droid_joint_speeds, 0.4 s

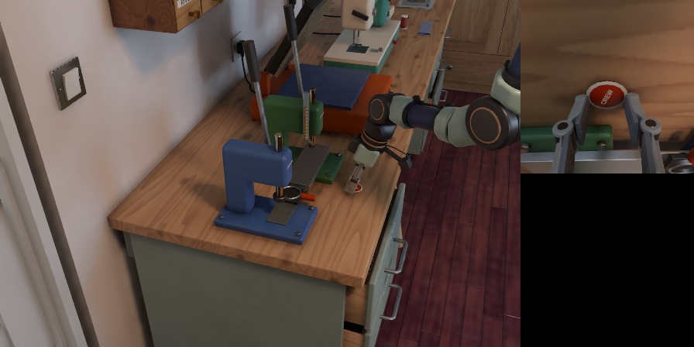R joints 38 5 72 12 -63 -42, 352 -223 19, 31 0 -95, 1 100 0, 37. Torso joints 430. Base. Camera 122 927 830, 32 -77 -56, -93 -36 -4

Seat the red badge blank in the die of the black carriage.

[-0.04, -0.06, 0.25, -0.03, -0.18, 0.09, 0.65, 0.000, 0.000, 0.000, 0.000]
